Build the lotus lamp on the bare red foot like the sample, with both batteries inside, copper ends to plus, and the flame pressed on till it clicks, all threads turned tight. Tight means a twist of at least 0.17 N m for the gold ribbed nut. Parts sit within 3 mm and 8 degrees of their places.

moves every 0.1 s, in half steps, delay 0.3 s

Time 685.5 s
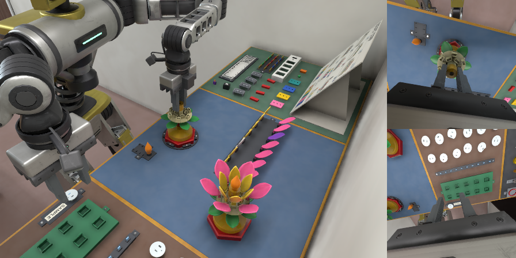C542 R447603322500600500443500418039e382569299 L489629418500600500567500574023e516573485

L500500500500614500500e502496500
L500500500500614500500
L500500500500614500500
L500500500500614500500
L500500500500614500500e502498500
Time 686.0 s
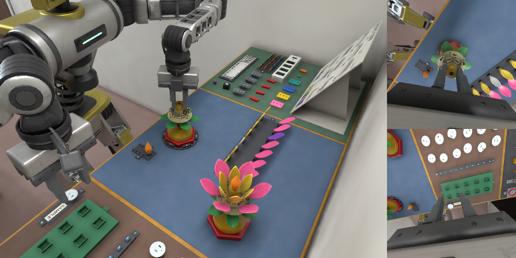C542 R447603322500600500443500418039e382569299 L489629418500600500598500480023e516573485

L500500500500614500500
L500500500500614500500
L500500500500614500500
L500500500500616500500e502498500
L500500500500616500500
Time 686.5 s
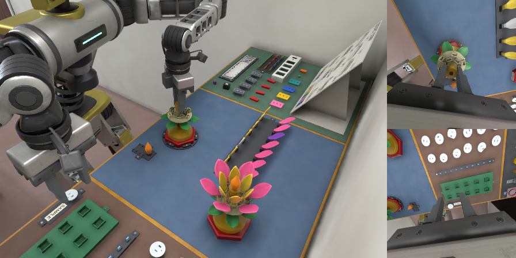C542 R447603322500600500443500418039e382569299 L489629418501600500532500405023e516573485

L500500500500614500500
L500500500500614500500
L500500500500608500500e502496500
L500500500500578502500
L500500500500544500500
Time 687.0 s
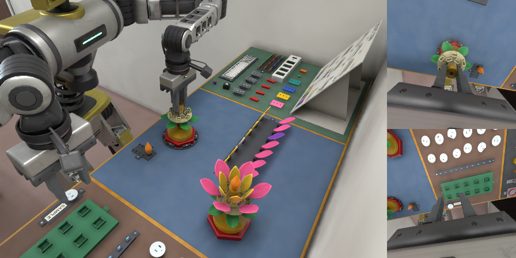C542 R447603322500600500443500418039e382569299 L489629418501600500434500425023e516573485

L500500500500520500500
hold
hold
L500498500500502500511
L500494500
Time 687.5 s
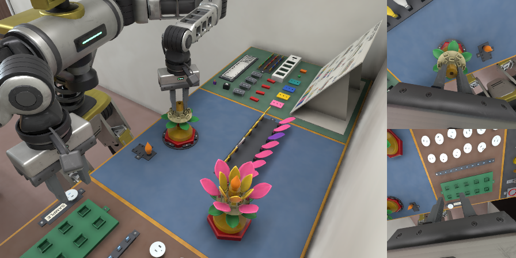C542 R447603322500600500443500418039e382568299 L489629418500600500404500474024e516573485

L500480500
L504466501
L533462504498496500500
L570468505494490499504
L603482507489484498500
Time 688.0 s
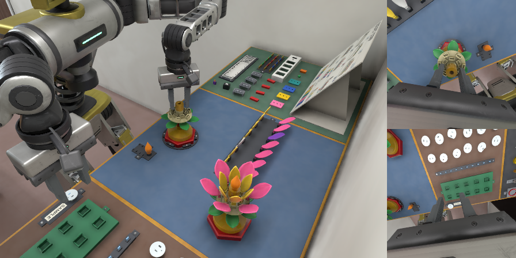C542 R447603322500600500443500418039e382569299 L489627418500600500403500475035e516572485

L622496507487478496500
L630506508486472492500e488506543
L632512509484470491500e489506537
L634516509484468489500
L634520509484466489500
